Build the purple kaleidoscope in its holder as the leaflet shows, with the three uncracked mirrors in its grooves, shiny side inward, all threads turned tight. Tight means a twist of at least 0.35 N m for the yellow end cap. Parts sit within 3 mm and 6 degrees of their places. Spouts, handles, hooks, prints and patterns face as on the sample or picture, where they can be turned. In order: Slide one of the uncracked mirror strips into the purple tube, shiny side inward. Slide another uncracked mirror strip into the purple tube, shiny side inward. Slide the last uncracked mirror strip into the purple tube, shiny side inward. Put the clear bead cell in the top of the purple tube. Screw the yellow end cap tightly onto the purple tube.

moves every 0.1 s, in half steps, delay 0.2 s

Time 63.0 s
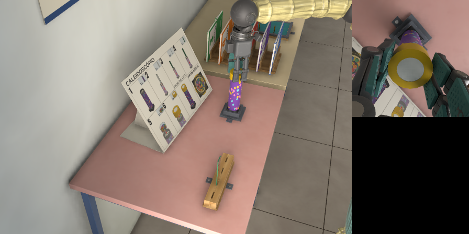C541 R554694532500600500517500402051e664653576

R498500499500504500500
R498500499500518500500
R499500497500538500500e499508502
R501500498502566501500
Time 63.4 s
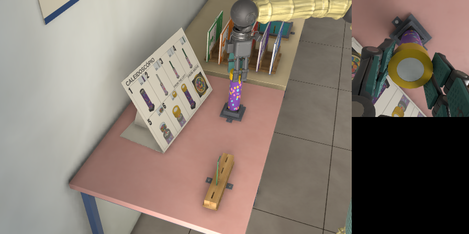C541 R554694532500600500516500401050e664653576

R500500500499590502500
R500500500499602502500
R499500497500604500500
R499500497500602500500
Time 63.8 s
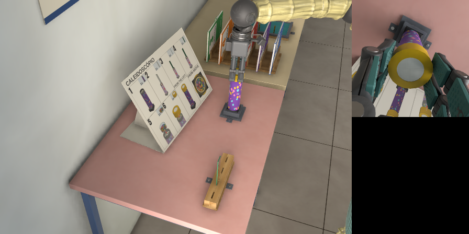C541 R554694532500600500480500402050e664653576

R498500499500600500500e502502501
R498500499499602502500
R498502499499602502500
R499502497501602503500
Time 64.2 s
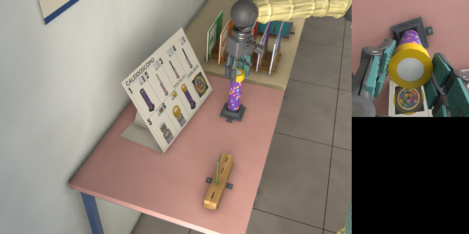C541 R554694532501600500413501450050e664651576

R499502497501602503500e503500499
R498502499499602502500
R498502499499602502500
R498502499501602503500
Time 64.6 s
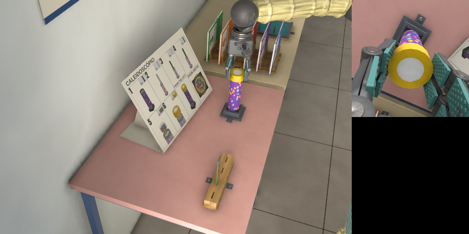C541 R554694532501600500403500524050e664650576

R498502499502602501500e502500501
R498502499501602503500
R498502499501602503500
R498502499501602503500
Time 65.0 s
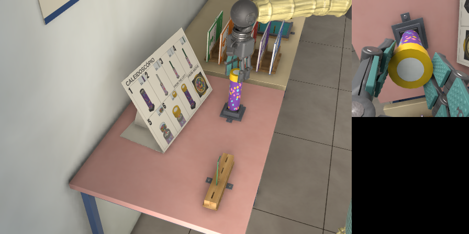C541 R554694532501600500446500584050e664650576

R498502499502602501500e498500499
R498502499502602501500
R497502501501602503500
R498502499502602501500
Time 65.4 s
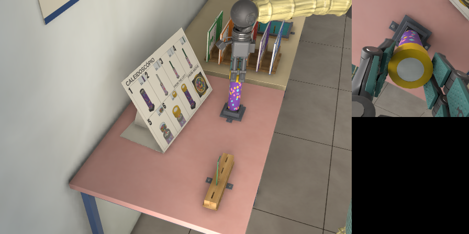C541 R554694532500600500509500600050e664649576

R498502499502602501500e504496500
R498502499502602501500
R500502500502602501500
R500502500502602501500e503498499
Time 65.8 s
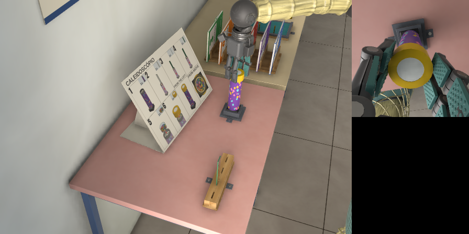C541 R554694532501600500581500559050e665647575

R500502500502602501500
R500502500500602500500
R498502499500600500500e500496500
R498502499500596500500
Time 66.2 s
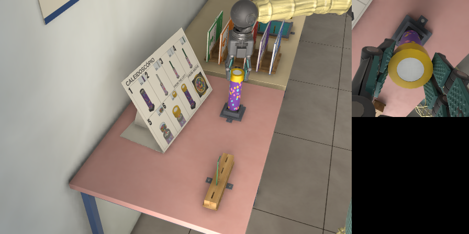C541 R554694532500600500599500487050e665646575

R500502500500576500500
R500502500500550500500
R500502500500524500500
hold
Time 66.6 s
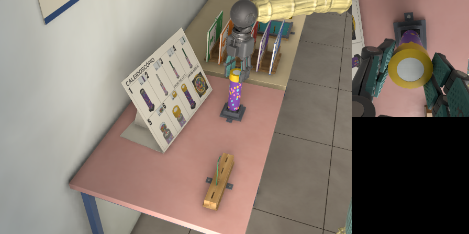C541 R554694532500600500570500428050e665645575

hold
R500502500500500500513
R500500500
R500500500500496500500
